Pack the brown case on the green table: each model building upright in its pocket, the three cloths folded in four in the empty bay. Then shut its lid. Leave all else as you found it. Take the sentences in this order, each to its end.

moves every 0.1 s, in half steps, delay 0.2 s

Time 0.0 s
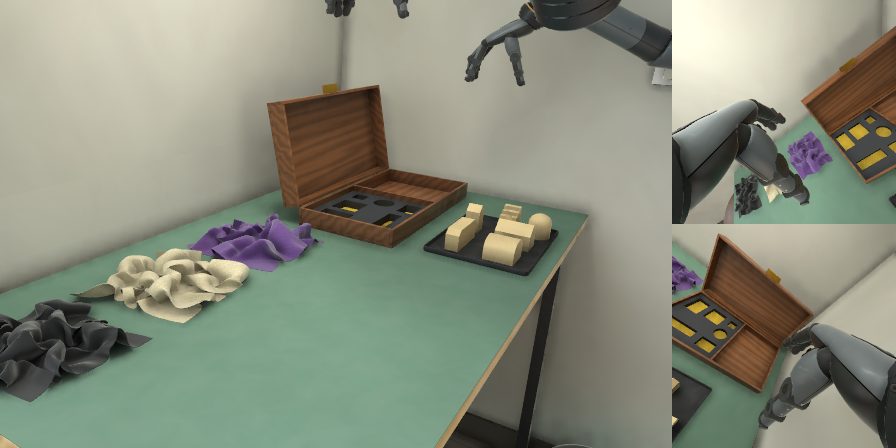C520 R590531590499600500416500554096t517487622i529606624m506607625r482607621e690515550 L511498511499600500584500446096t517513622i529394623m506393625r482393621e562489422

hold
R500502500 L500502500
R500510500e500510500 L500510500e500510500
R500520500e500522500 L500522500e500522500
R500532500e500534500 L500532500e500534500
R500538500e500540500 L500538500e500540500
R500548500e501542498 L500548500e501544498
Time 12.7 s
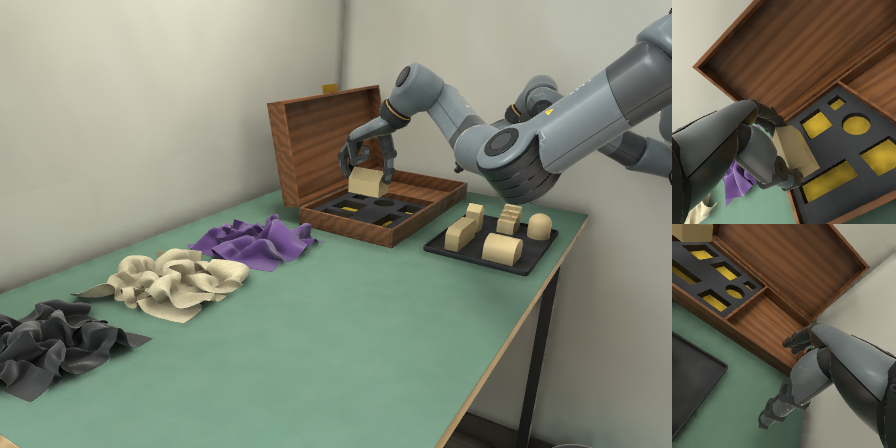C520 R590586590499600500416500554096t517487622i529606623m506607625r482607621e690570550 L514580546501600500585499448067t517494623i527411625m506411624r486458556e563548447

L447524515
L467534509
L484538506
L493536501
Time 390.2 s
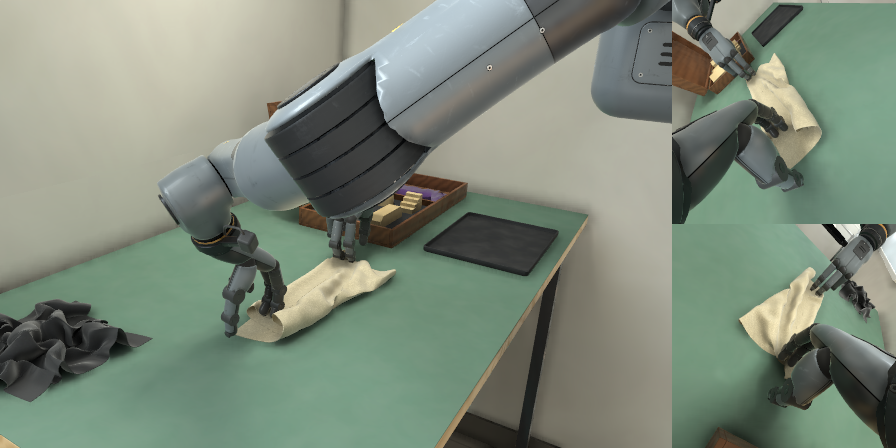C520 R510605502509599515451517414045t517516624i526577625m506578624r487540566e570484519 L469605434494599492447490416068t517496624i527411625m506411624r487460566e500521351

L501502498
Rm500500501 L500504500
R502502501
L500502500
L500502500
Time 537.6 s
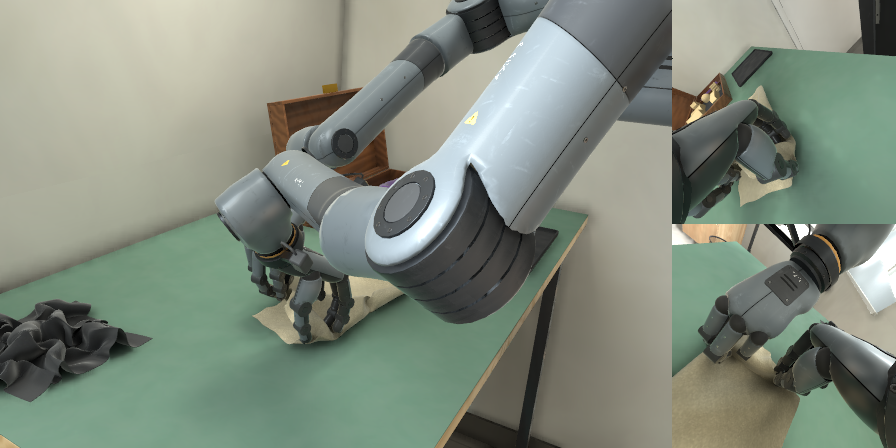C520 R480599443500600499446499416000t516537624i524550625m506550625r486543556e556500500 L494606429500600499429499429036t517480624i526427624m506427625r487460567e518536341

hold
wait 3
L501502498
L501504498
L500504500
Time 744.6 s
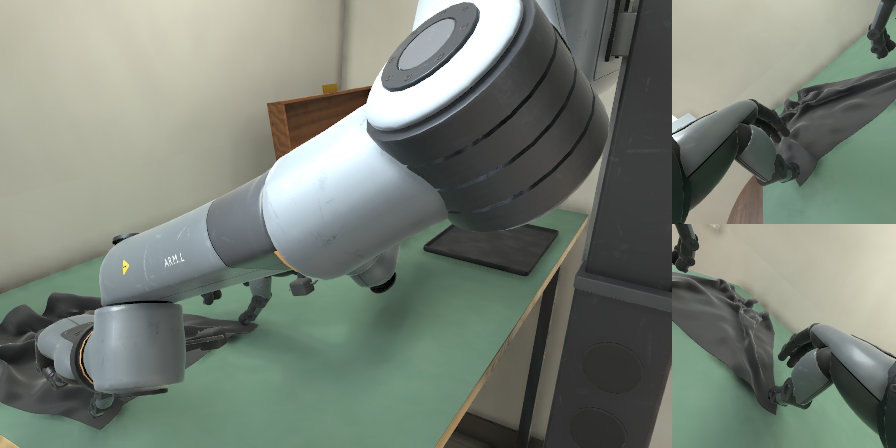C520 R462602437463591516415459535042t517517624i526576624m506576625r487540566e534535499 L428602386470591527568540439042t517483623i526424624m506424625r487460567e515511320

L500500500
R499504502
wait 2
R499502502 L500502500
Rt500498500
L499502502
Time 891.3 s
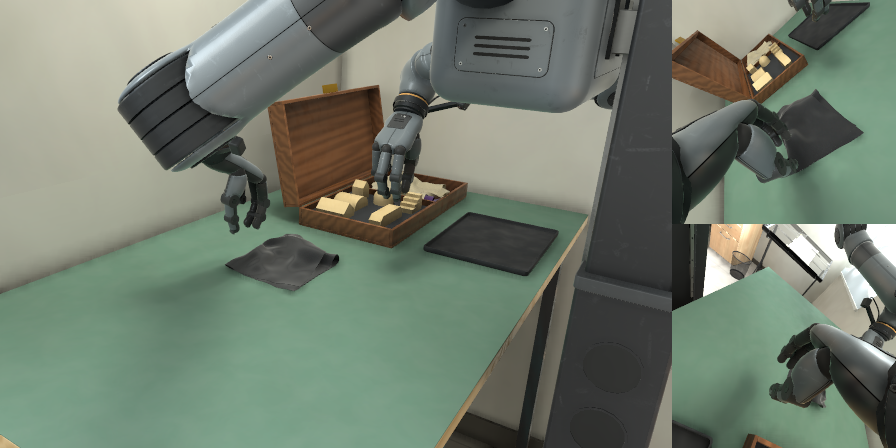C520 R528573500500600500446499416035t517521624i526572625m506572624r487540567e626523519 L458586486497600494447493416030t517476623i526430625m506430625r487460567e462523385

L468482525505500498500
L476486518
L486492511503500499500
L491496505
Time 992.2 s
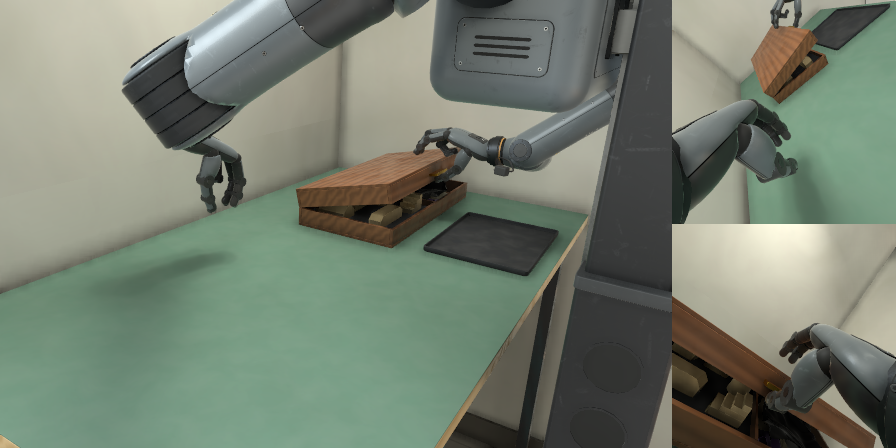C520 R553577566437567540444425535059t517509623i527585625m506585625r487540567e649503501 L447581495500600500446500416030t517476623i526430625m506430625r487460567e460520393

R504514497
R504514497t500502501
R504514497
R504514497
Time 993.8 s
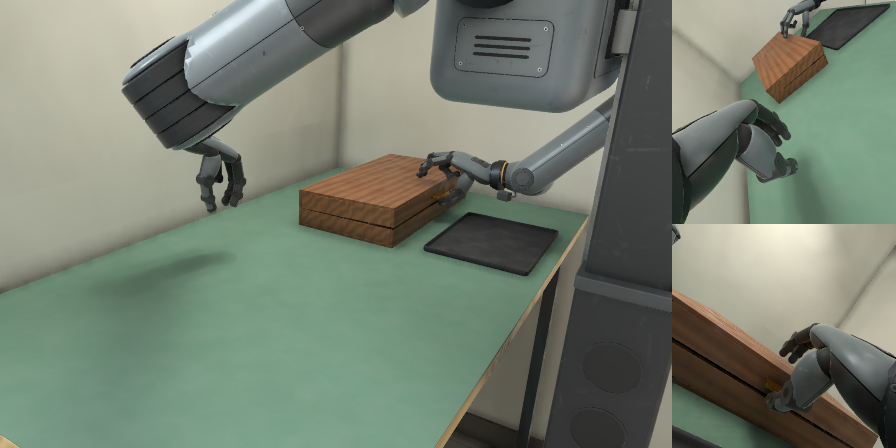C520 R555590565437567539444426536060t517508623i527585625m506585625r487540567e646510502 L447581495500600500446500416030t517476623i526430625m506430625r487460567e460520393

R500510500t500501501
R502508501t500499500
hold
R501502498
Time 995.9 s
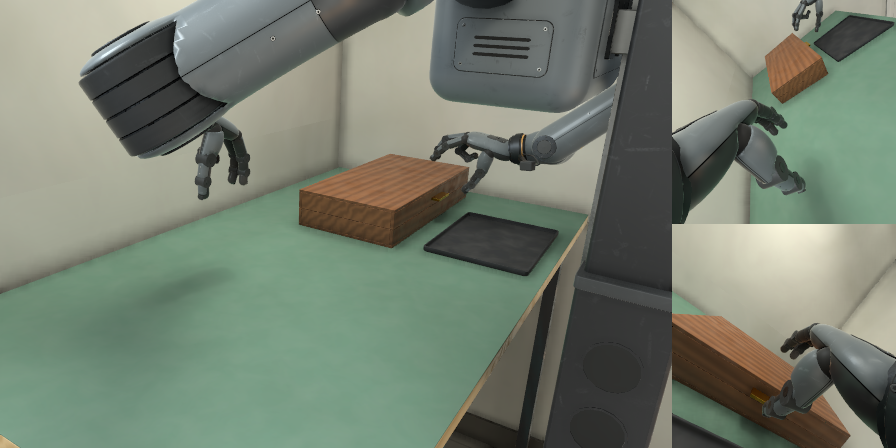C520 R564578558446578533434437541080t516498623i528595625m506595625r487540567e654496492 L452566475500600500462500408080t517502624i528405625m506405625r487460567e461516369

R496464498493500488500e493520455 L511484454498484499500
R494464499493500488500e494514471 L511486457498484499500
R494464499493500488500e496508480 L510484456500484500500
R495464497490498489500e496508489 L511484454501482498500
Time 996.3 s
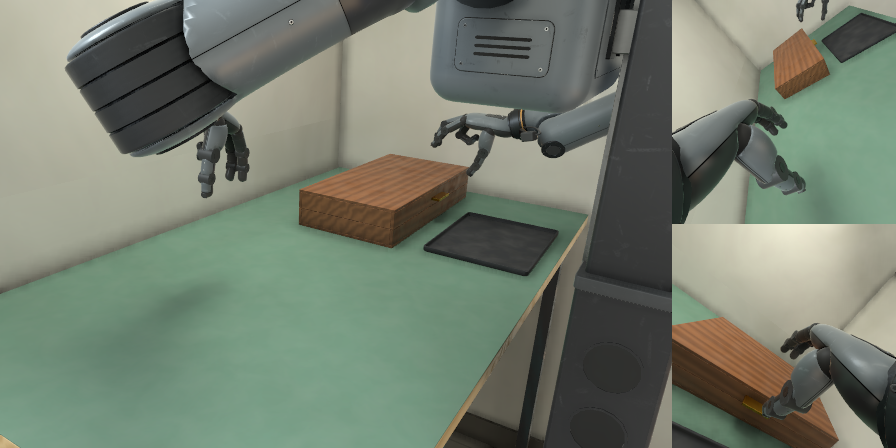C520 R565569558455585528428447545080t516498623i528595625m506595625r487540567e653503475 L454562464499600500474500403080t517502624i528405625m506405625r487460567e465513356

R495462496488498488500e498506495 L510482450500482500500
R495466496489500486500e500502500 L510482451500482500500
R496468498491500487500e501500503 L509484458498484499500
R498474499494500490500e500498504 L507488466498488499500
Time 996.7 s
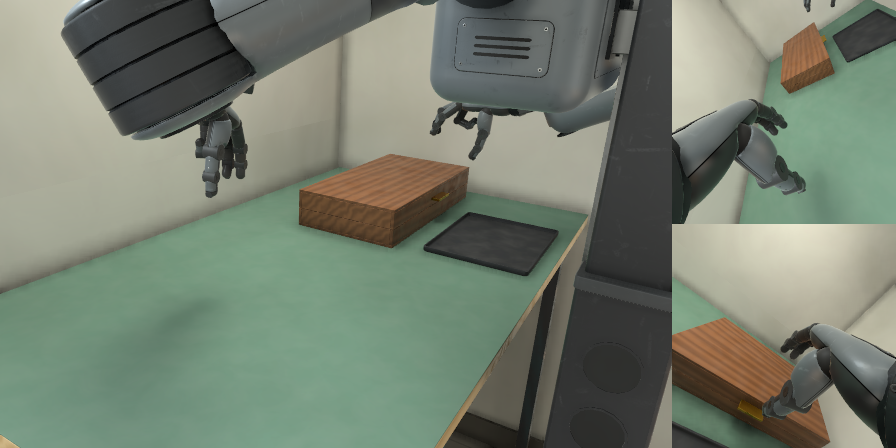C520 R564561557464591523423458548080t516498623i528595625m506595625r487540567e652504472 L457558453499600501487500401080t517502624i528405625m506405625r487460567e470507344

R498482499494500493500e503494508 L505492476500492500500
R500488500495500496500e503492508 L505496485500494500500
hold
hold
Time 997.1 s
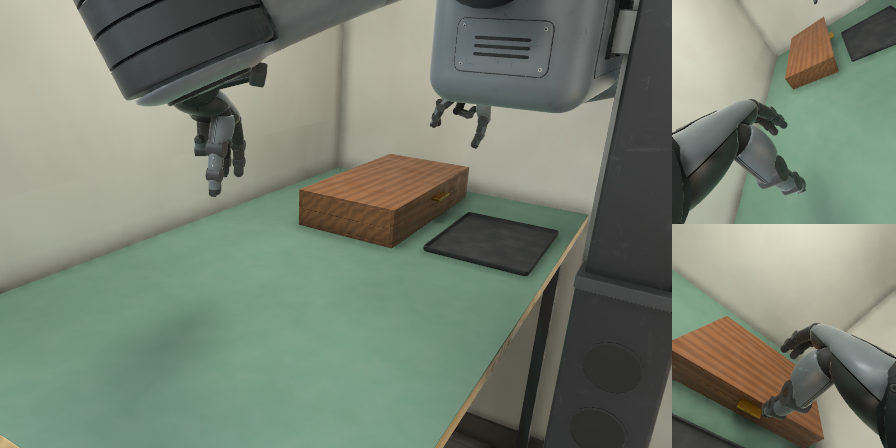C520 R564556557471594519421465550080t516498623i528595625m506595625r487540567e653503473 L458556447499600500495500400080t517502624i528405625m506405625r487460567e474501336

hold
hold
hold
hold
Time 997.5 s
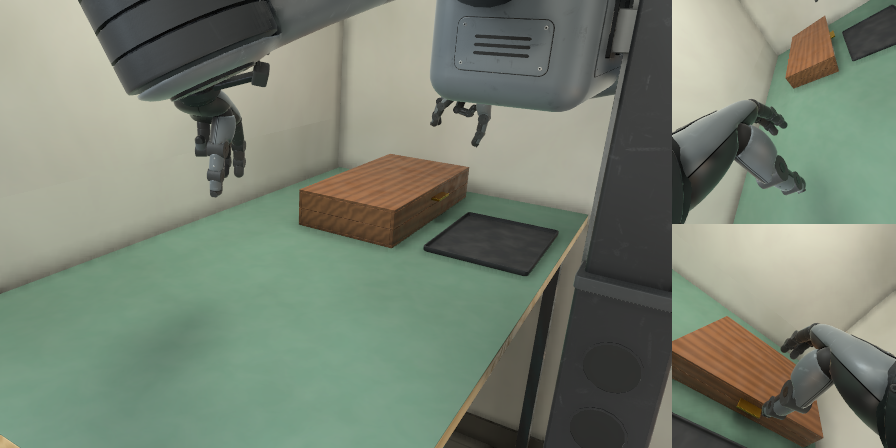C520 R564556557471594518420466550080t516498623i528595625m506595625r487540567e653503474 L458556446500600500496500400080t517502624i528405625m506405625r487460567e475500335

hold
hold
hold
hold
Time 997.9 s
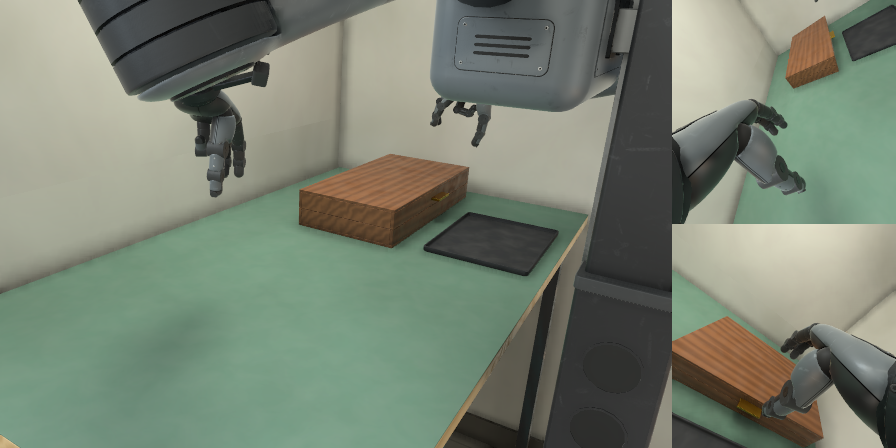C520 R564556557471594518420466550080t516498623i528595625m506595625r487540567e653503474 L458556446500600500496500400080t517502624i528405625m506405625r487460567e475500335

hold
hold
hold
hold
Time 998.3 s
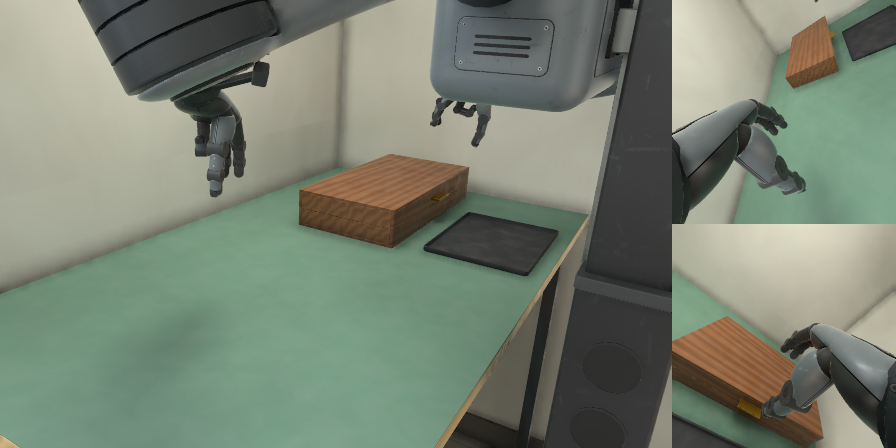C520 R564556557471594518420466550080t516498623i528595625m506595625r487540567e653503474 L458556446500600500496500400080t517502624i528405625m506405625r487460567e475500335

done
